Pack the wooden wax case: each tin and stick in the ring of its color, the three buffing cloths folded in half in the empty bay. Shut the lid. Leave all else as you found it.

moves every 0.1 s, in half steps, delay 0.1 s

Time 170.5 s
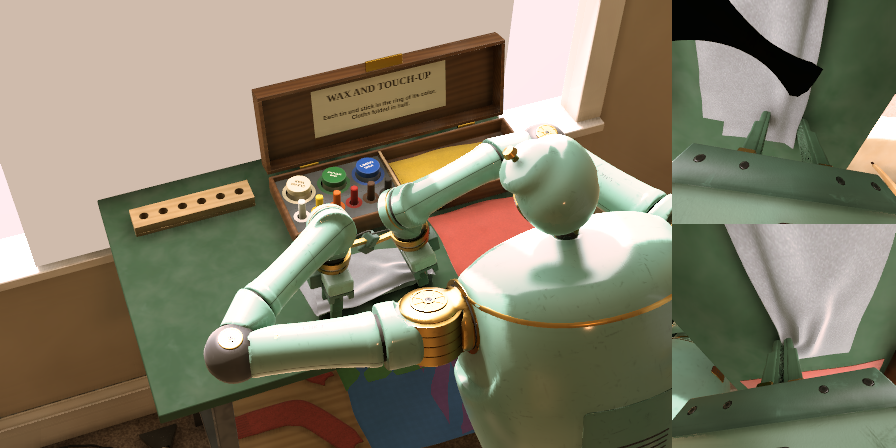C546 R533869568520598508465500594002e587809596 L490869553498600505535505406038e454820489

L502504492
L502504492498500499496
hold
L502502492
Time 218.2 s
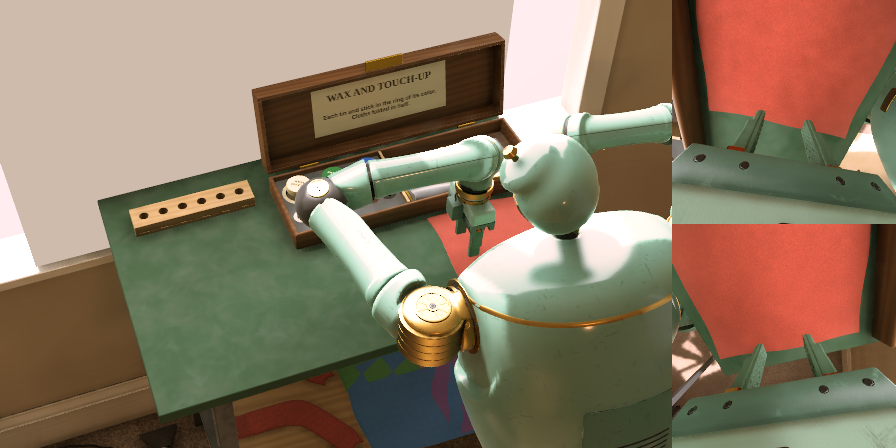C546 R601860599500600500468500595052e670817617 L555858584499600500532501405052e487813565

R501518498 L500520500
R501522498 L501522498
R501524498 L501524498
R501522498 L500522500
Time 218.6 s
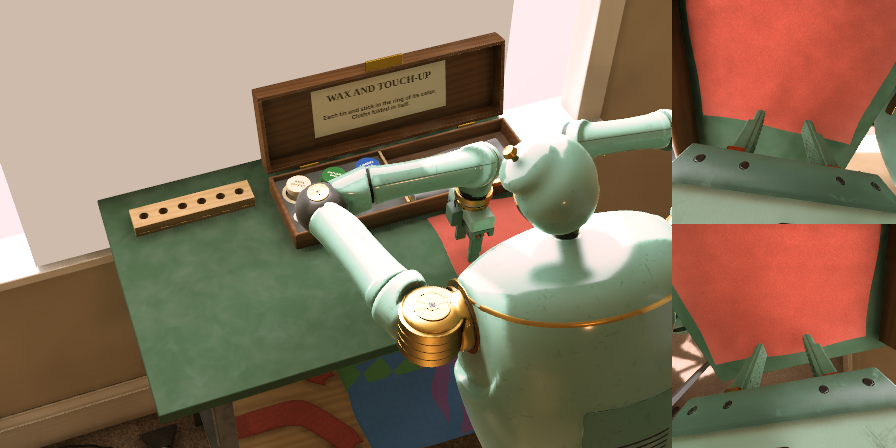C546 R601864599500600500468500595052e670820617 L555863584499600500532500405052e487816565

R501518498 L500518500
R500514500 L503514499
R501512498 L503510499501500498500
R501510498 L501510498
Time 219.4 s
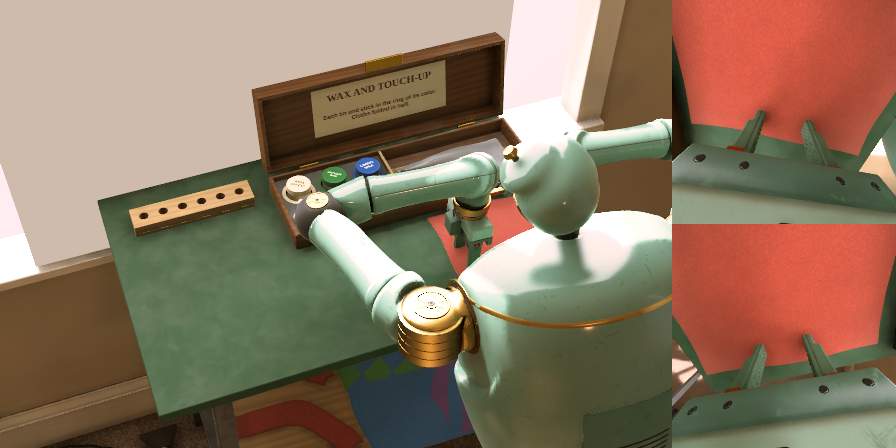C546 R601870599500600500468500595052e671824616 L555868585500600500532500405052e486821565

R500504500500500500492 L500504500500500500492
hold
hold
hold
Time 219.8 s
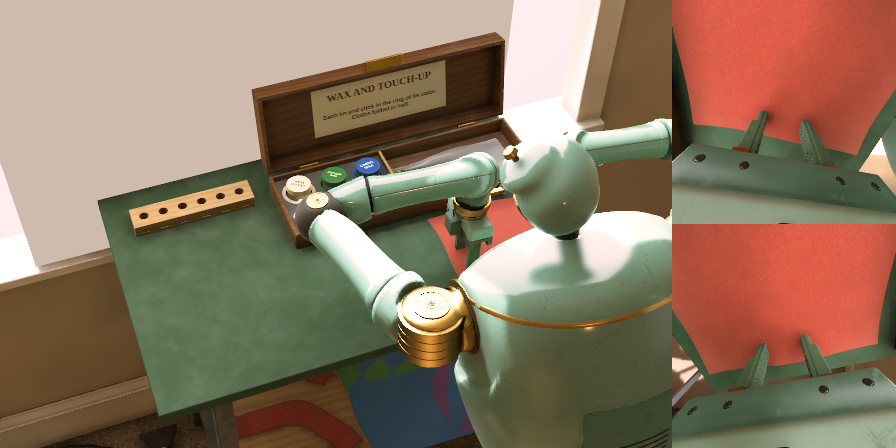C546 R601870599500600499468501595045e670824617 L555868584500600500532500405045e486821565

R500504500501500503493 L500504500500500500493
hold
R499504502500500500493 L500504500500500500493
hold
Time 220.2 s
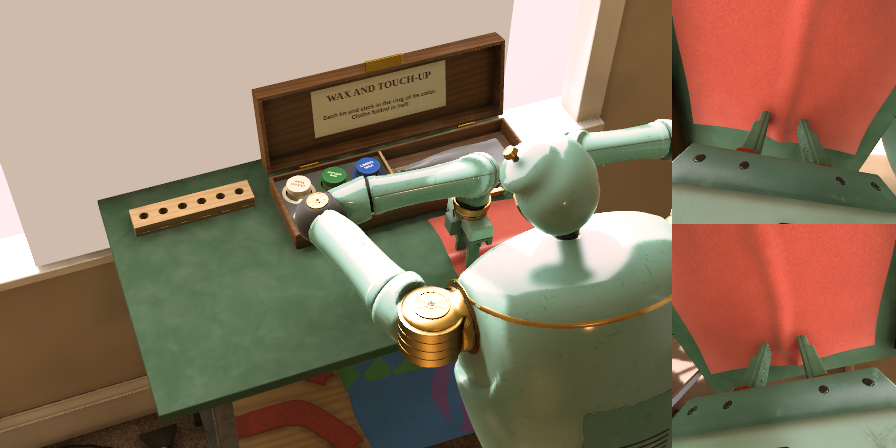C546 R601870598500600499468501595033e671825616 L555868584500600500532500405033e486821565

R499504502502500501494 L500504500500500500493
hold
R499504502500500500492 L500504500500500500493
hold
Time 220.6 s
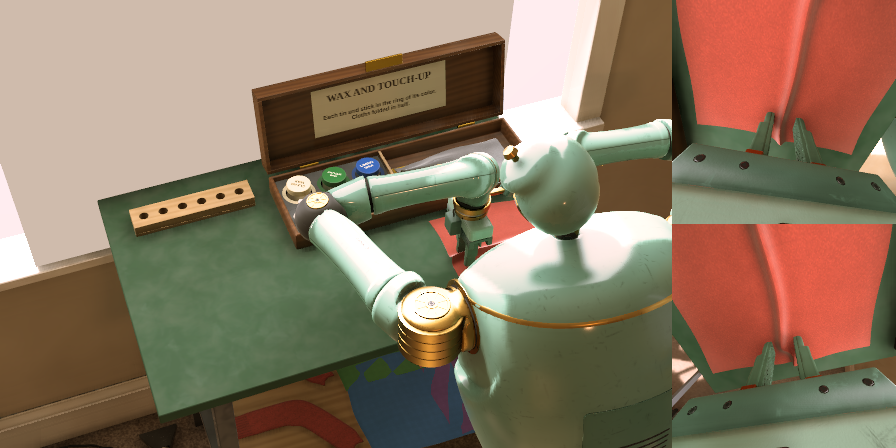C546 R601870599500600500468500595021e671824616 L555868584500600500532500405021e486821565

hold
R500504500502500501494 L500504500500500500493
hold
R500504500
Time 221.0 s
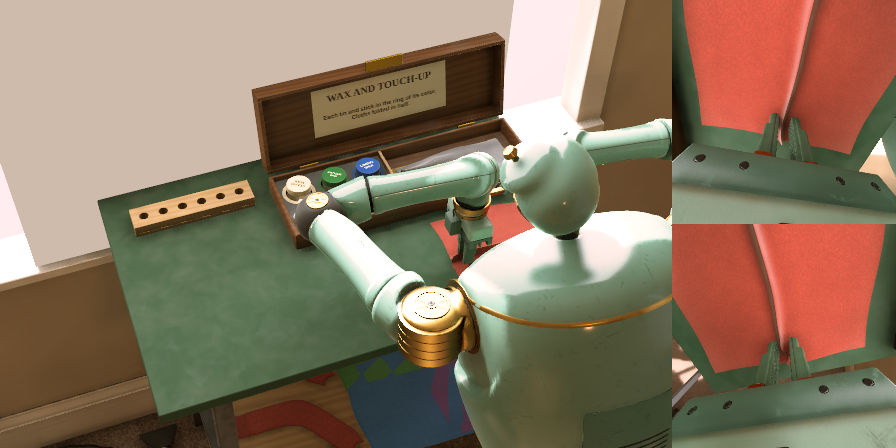C546 R601870599500600500469500595015e670824617 L555868585500600500532500405015e486821565

R500504500500500500494 L500504500500500500494
hold
hold
R500504500499500502496 L500504500500500500496
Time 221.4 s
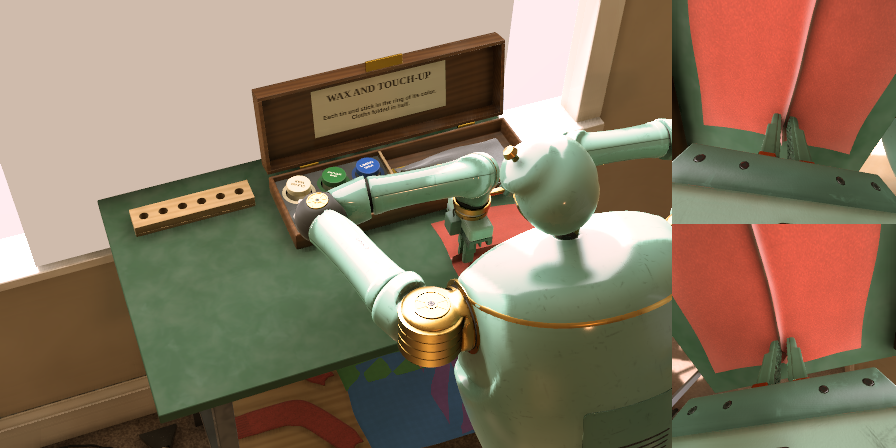C546 R601870599500600500469500595010e670824617 L555868585500600500532500405010e486821565

hold
R500504500500500500500 L500504500499500502504
hold
L501504498500500500495
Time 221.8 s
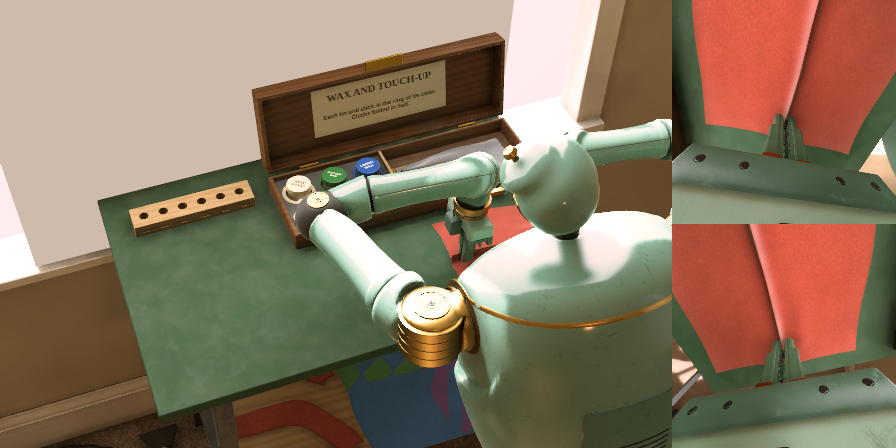C546 R601870599500600500468500595004e671824616 L555868585499600500532500405004e487821565

hold
hold
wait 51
R500496500 L500496500
R500488500 L500486500e499496502
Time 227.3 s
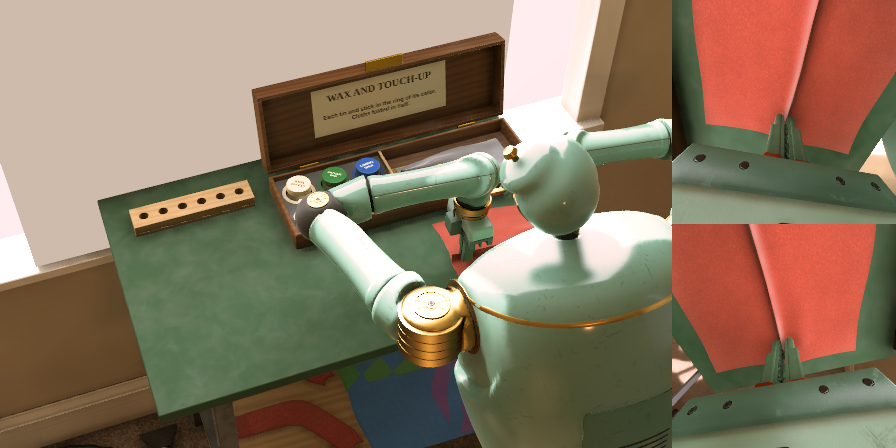C546 R601870599500600500468500595004e671824616 L555868585500600501532501405002e487821565

R501480498 L500478500
R503474499502500501495 L501474498502500501500
R502468501504500501500 L501470498
R500462500504500501500 L498462499504500501500
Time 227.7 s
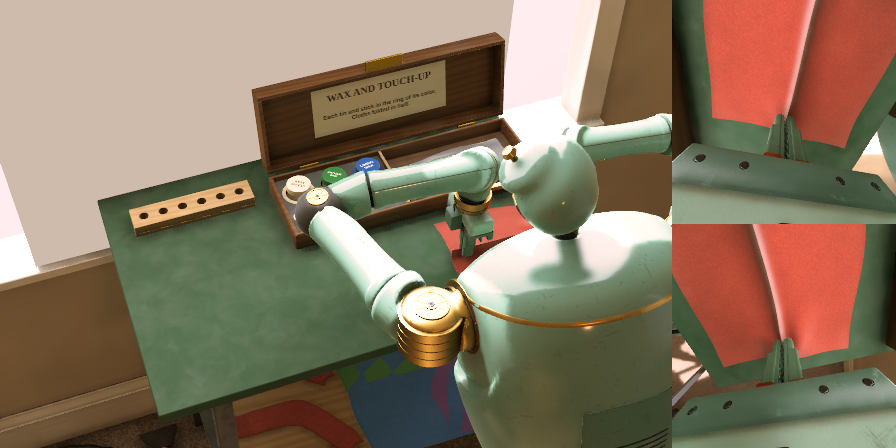C546 R601866599499600500468499595002e671821617 L555864585500600501532501405002e487818565

R500456500504500501500 L497454501506500502500
R499448502506500502500 L497448501505500504500
R499444502508500501500e496458499 L497446501505500504500
R499446504508500501500e494462498 L497446503506500502500
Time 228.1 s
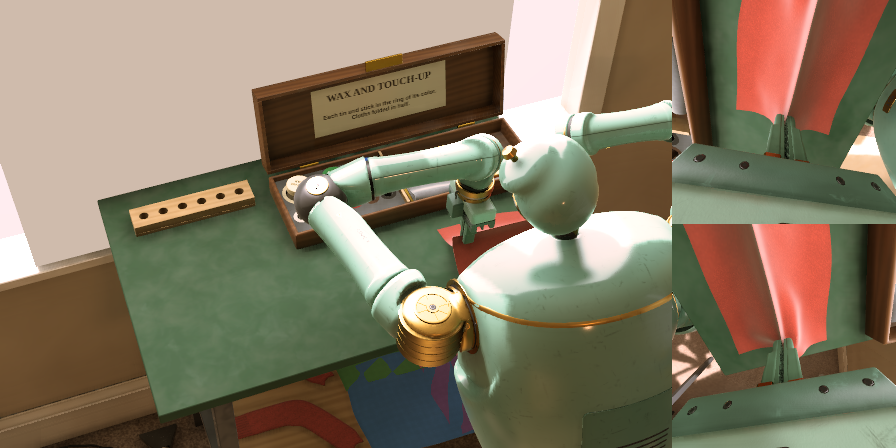C546 R601856599498600504468496595002e671813617 L555854585499600505531505405002e487809565

R496444507508500502500 L496444507508500502500
R494444513510500503500 L494442513511498506500e504460493
R492442518513500504500 L490440518515498507500e505460491
R488440523517498506500 L487442521517500506500e501458485
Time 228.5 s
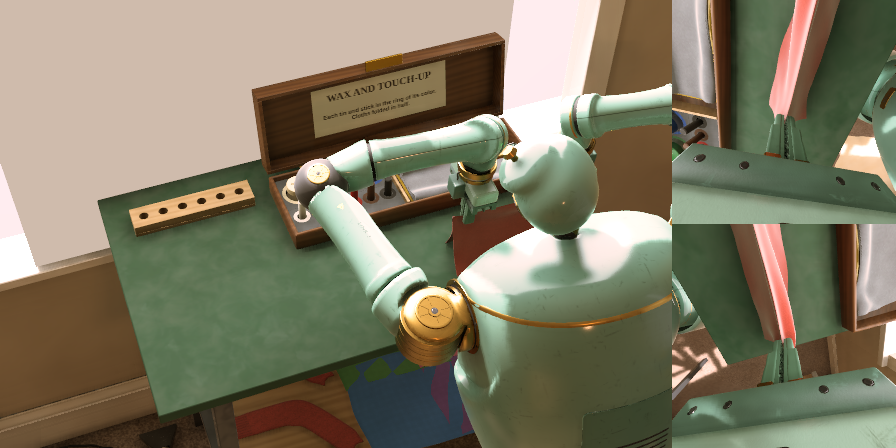C546 R600844601496599510469489594002e670804616 L554842587496599511532511406002e487800563

R485440527519498506500 L486442525517498506500e503456484
R486442529519500506500 L485442527516498507500e502462486
R485450533517500506500 L486450531516500507500
R483460541515498505500 L484460537515498505500
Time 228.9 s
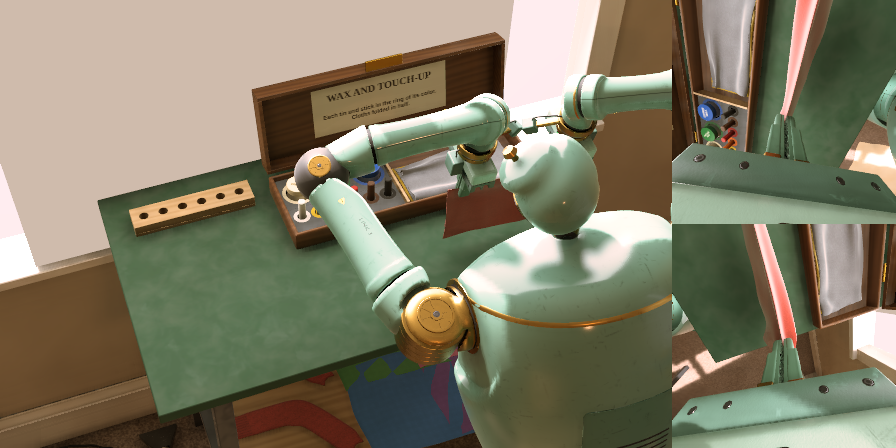C546 R597831607491597523469475592002e668796614 L551829592492597523532524408002e488791560

R479474546510498503500 L479474544511498504500
R478484549508500502500 L478484548508500502500
R478492554508500502500 L479492552506500502500
R478494556506500502500e479522512 L478494554505498504500
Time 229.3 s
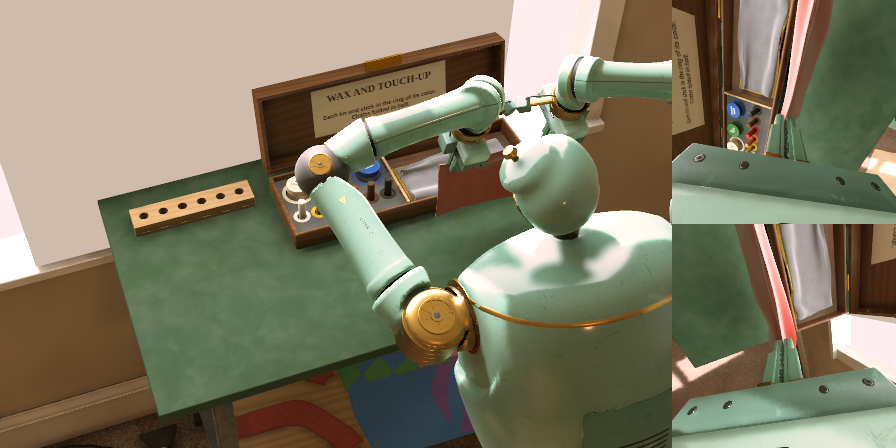C546 R592824617489595531468467589002e665795615 L547823602489595531532533411002e488789559

R478496556506500502500e474530515 L478496554507498504500
R475498557506498502500e473524512 L476498555508500502500
R475498557508498502500e474522510 L476498555506500502500
R476496555508500502500 L478498554506500502500
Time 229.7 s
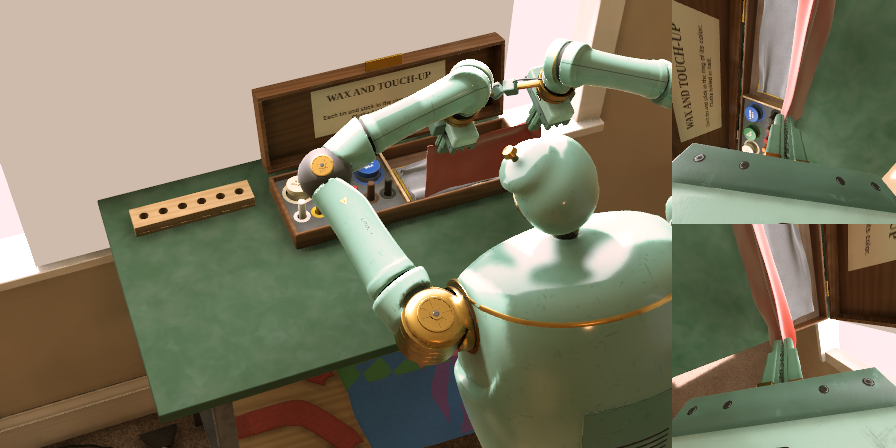C546 R587824630488593534468464588002e660800618 L542822614487593534532537412002e489794562

R479498552506500502500 L481498551508498502500
R480500548506500502500 L481500546e510530516
R483504541 L484504541504500501500
R486506537503500503500 L486506536
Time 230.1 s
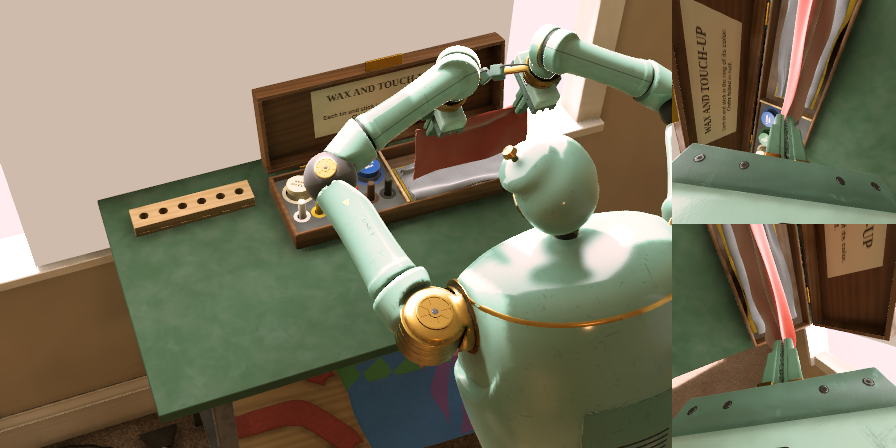C546 R582823642487592537468461586002e655804619 L537822625486592537532540414002e492799566

R486508536 L487506534504500501500
R487510534 L489510534
R485512533 L487512534
R487510534502500501500 L487510534
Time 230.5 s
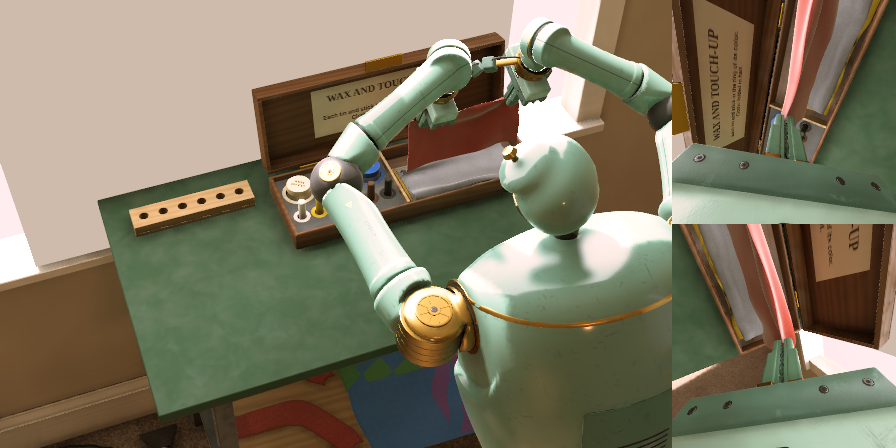C546 R579825650486591538469459586002e650809621 L534824634485591538532541414002e494804568

R488510532e476526503 L489510532
R488510532 L489510532
R487512534 L487512534504500501500
R487512534504500501500 L487512534
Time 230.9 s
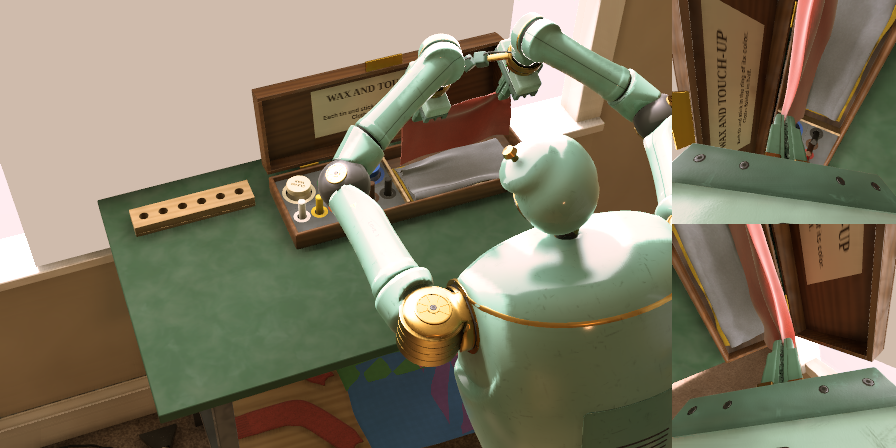C546 R576828658486591538468459586002e645813621 L532826641485591538532541414002e497807571

R488510532 L490510530
R489508526 L489506526
R492504518 L491504520
R494502513 L496502513
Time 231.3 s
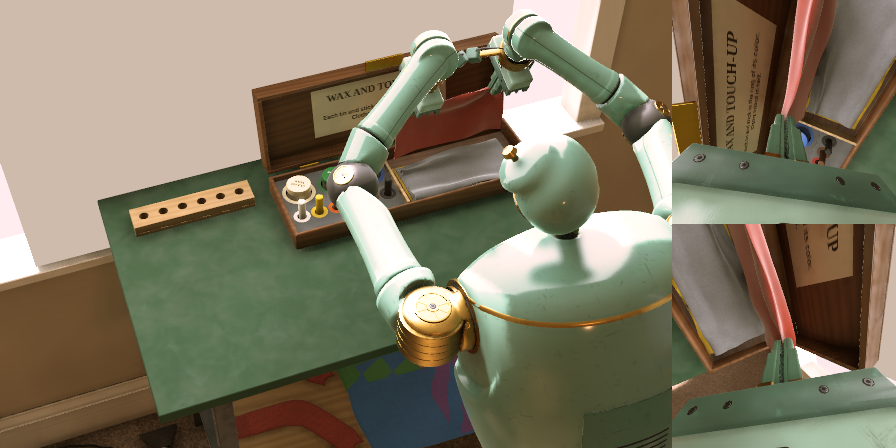C546 R574831665485591539468458585002e640817621 L529829649485591539532542415002e501810573

R498502506 L498500506
R499500502
hold
hold
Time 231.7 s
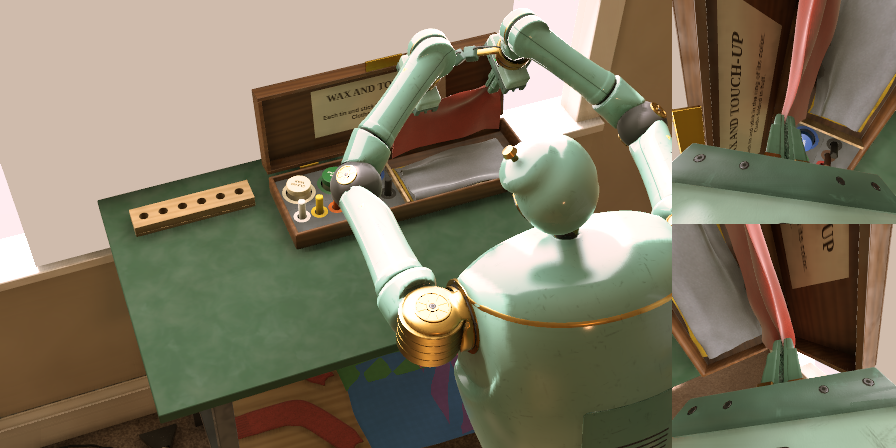C546 R573832667485591539469458585002e639817621 L528830651485591539532542415002e502811573

hold
hold
hold
hold
hold
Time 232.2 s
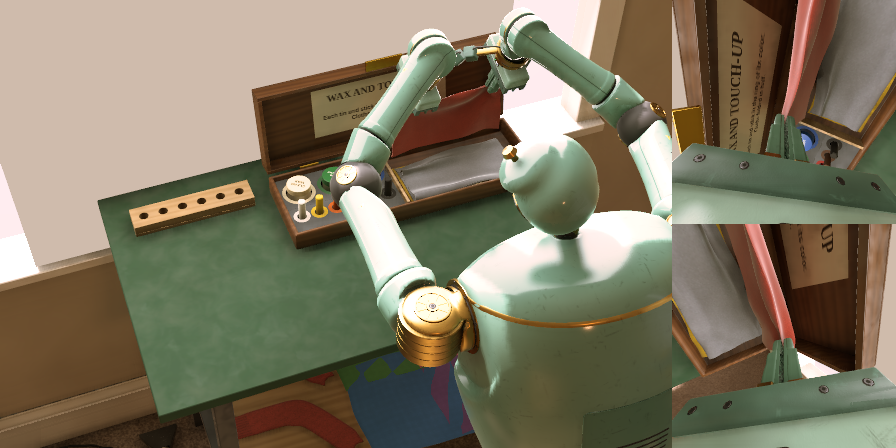C546 R573832667485591539469458585002e639817621 L528830651485591539532542415002e502811573

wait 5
L500500500502500501500
R499504502502500501500 L499506504
R498512506504500501500 L498512506504500501500
R498516508506500502500 L499514508506500502500
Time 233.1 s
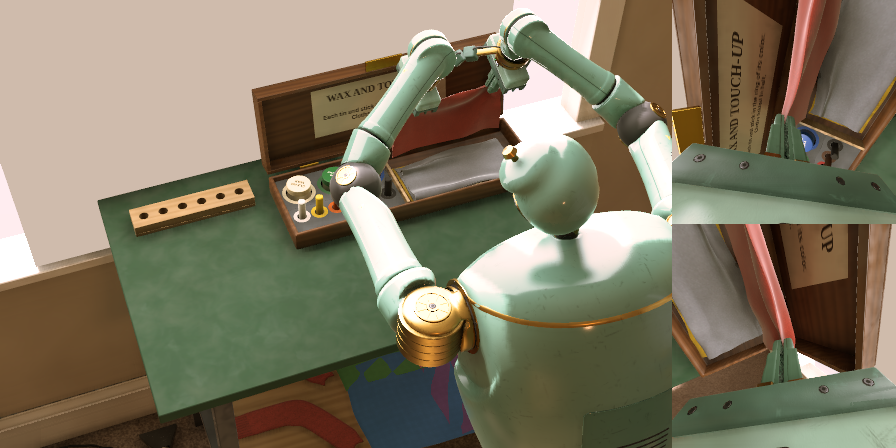C546 R573832667485591540469458585002e639818621 L528830651485590540532543415002e502811573

R498516508506500502500 L498516508506502502500
R499516504 L499518504
R500518500 L500520500
R501518496 L502518494
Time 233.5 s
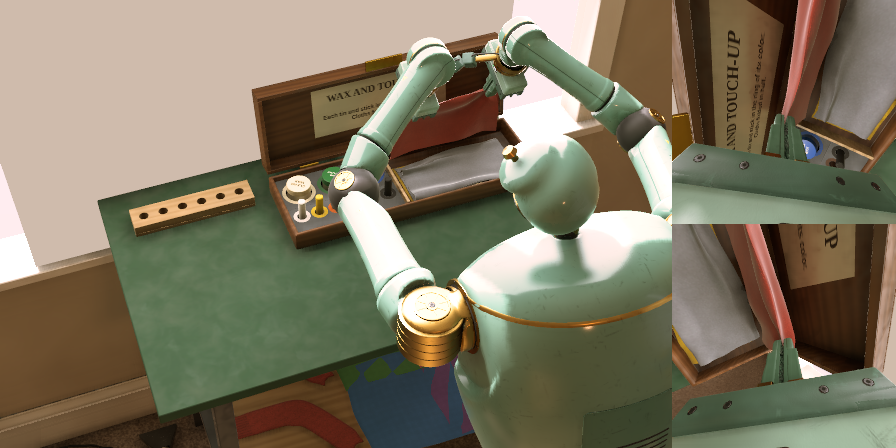C546 R572836669484589542469455584002e639822621 L527834653484589543531546416002e501815573

R503516490 L503516490
R506514483498500499500 L506512483498500499500
R509512480 L509512478496500499500e494512498
R510512476498500499500 L508512475
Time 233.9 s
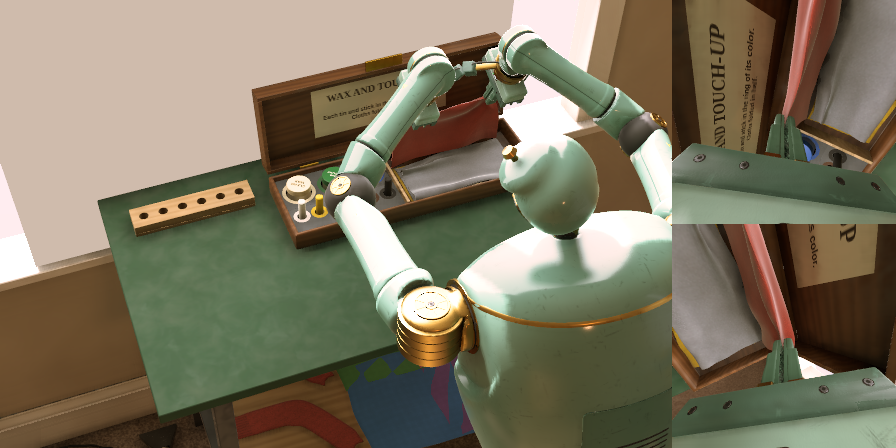C546 R573840667484589542469455584002e641824621 L528838651484589543531545416002e499817572

R510514476496500499500 L508514475496500499500
R511514474 L509514473
R511516472496500499500 L511516472496500499500
R510518470496500499500 L512518470496498499500
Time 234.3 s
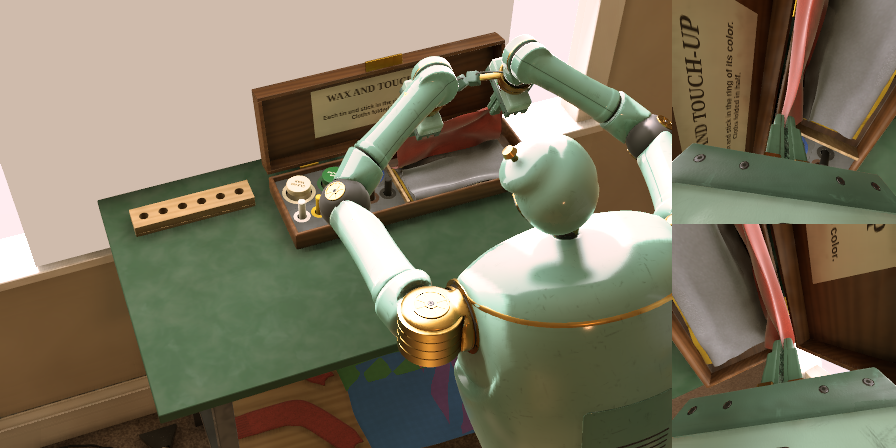C546 R575843662485590541469457585002e645826621 L530842646485590541531543415002e497820571

R512520470494500498500e513512498 L512520470494500498500
R512520470492500498500 L510522470494500498500
R512520470495500496500 L512522470492500498500
R509522471495500496500 L512520470493500496500
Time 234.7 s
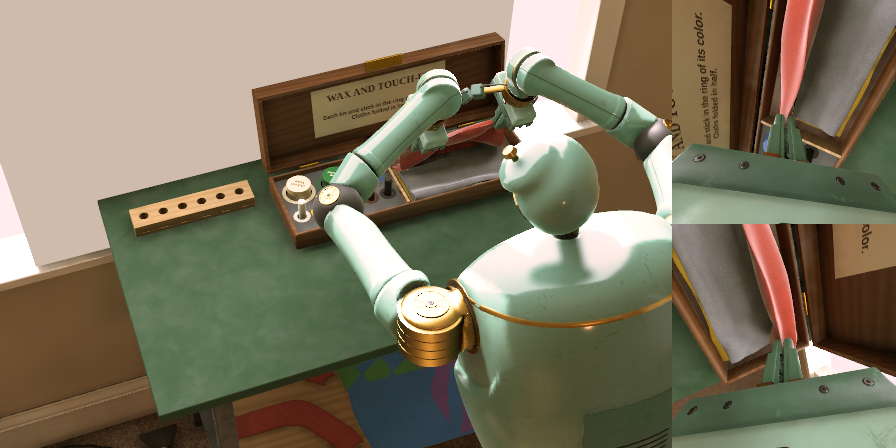C546 R577848656486592537468460586002e649828621 L532846639486592538532540414002e494822569

R509522473494500498500 L509520471495500496500
R511522474492500498500 L508522475494500498500
R510522476492500498500 L510522476492500498500
R509520478494500498500 L509522478494500498500
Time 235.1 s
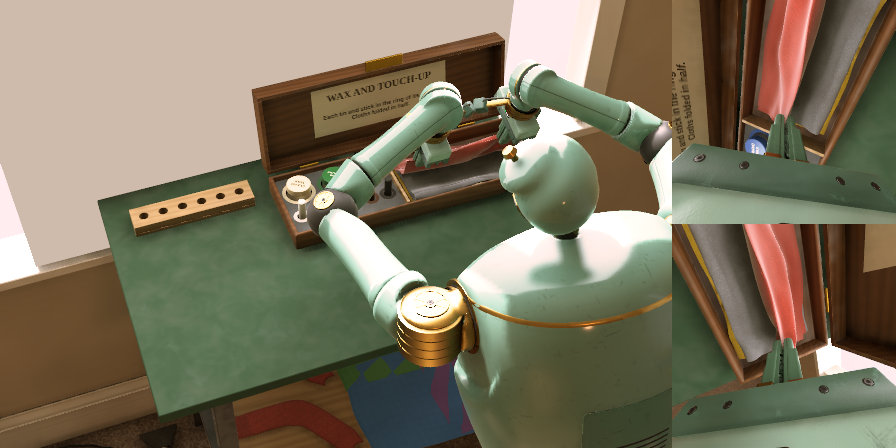C546 R579853650488594533468465588002e652829620 L534851634488593534532536412002e491823568

R507520479494500498500 L507520479494500498500
R506518483 L506518483494500498500
R504516487496500499500 L504514487496500499500
R506514489496500499500 L504514489496500499500
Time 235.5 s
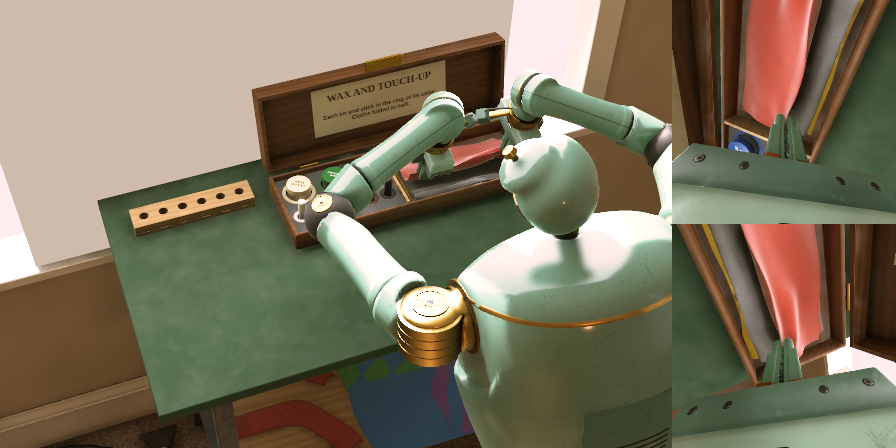C546 R581858646489595530467468589002e654831620 L536856629489595529533531411002e490825567

R504514489496500499500 L506514489
R503514490 L506514489498500499500
R502514492498500499500 L503514490498500499500
R502512492 L502512492496500499500
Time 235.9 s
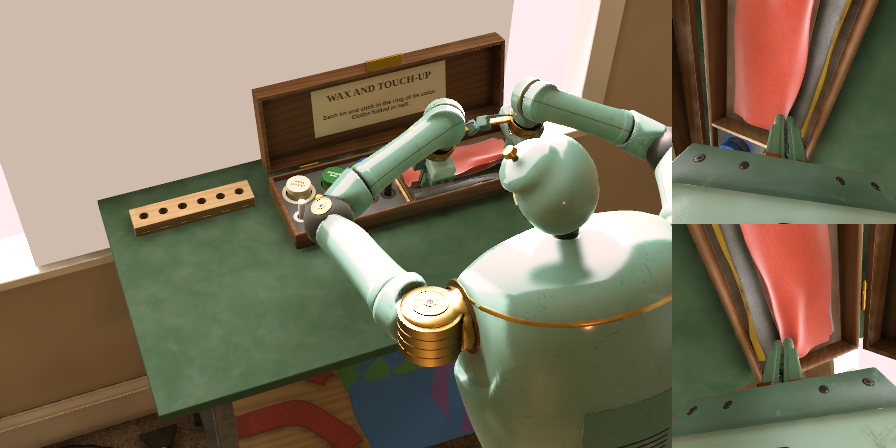C546 R582861644490596527467471590002e655832619 L537859627490596528533529410002e490826567

R502510492498500499500 L502510492
hold
R503500499 L501500498e502510501
hold
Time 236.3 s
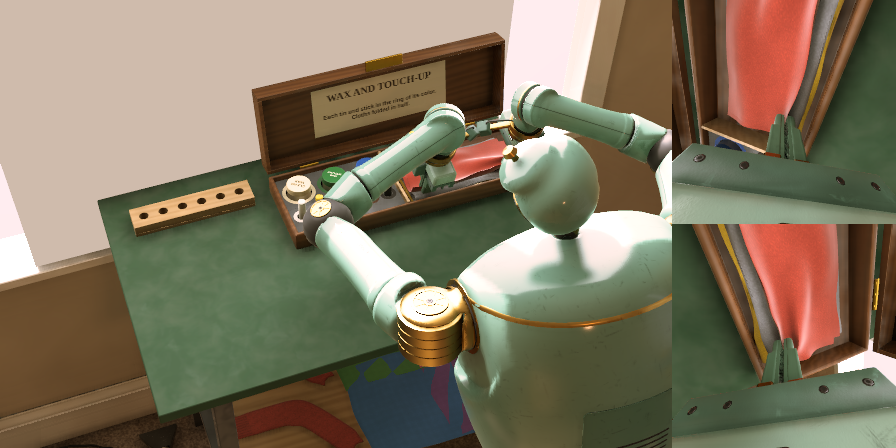C546 R582863642490596526467472590002e656833619 L537862626490596526533528410002e490828566

hold
hold
R502498494 L501498496
R502500492 L501500496502500501500
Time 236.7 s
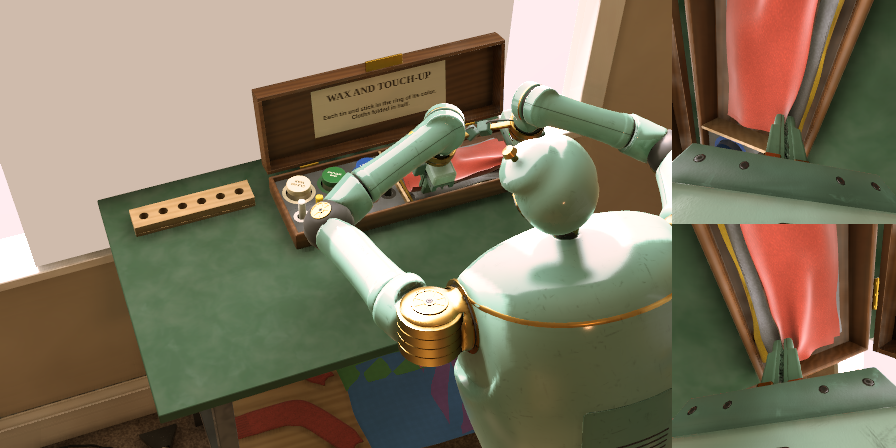C546 R582863643490596526467472590002e656833619 L537862626490596526533528410002e490829567

R502500492502500501500 L501500496
R502498492502500501514 L501498496502500501515
R502498494502500501505 L501498496502500501505
R501498496502500501507 L501498496502500501496
